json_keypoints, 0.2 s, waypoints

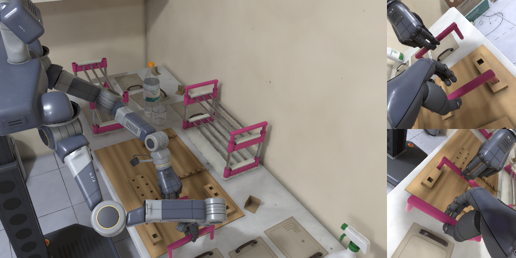R 393 -486 857, 0 -11 -99, -1 99 -11, 13, tips 15 30 124, 23 58 126, 6 58 125, -10 43 56, -22 42 51. L 389 -302 846, 0 0 -100, -1 100 0, 34, tips 15 -22 125, 23 -71 126, 6 -71 125, -10 -40 66, -22 -39 60. Base. Camera -9 -1087 1868, 43 67 -61, 87 -50 6
{"right": {"points": [393.9, -472.7, 975.9, 393.7, -502.6, 858.5, 393.3, -469.8, 854.8], "thumb": [14.7, 30.0, 124.3], "index": [23.3, 57.8, 125.6], "middle": [6.1, 58.1, 125.4], "ring": [-10.1, 43.3, 55.8], "little": [-21.9, 42.1, 50.5]}, "left": {"points": [388.9, -302.5, 965.6, 389.1, -275.6, 845.6, 389.5, -329.1, 845.6], "thumb": [14.9, -22.4, 124.7], "index": [23.5, -71.1, 125.8], "middle": [6.2, -70.7, 125.4], "ring": [-9.6, -40.4, 66.5], "little": [-21.6, -39.1, 59.8]}, "base": [0.0, 0.0, 0.000]}

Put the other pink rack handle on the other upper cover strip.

{"right": {"points": [393.0, -472.9, 975.6, 393.7, -496.2, 857.4, 393.5, -475.8, 855.2], "thumb": [15.8, 47.0, 119.3], "index": [21.6, 48.4, 122.4], "middle": [5.2, 49.0, 122.1], "ring": [-10.4, 42.7, 56.1], "little": [-21.4, 41.6, 51.3]}, "left": {"points": [388.3, -301.9, 964.7, 388.3, -275.4, 844.7, 389.1, -328.9, 844.8], "thumb": [15.0, -22.4, 124.7], "index": [23.4, -71.1, 125.8], "ring": [-9.7, -39.8, 66.3], "little": [-21.4, -39.1, 59.9]}, "base": [-0.2, 0.1, 0.000]}
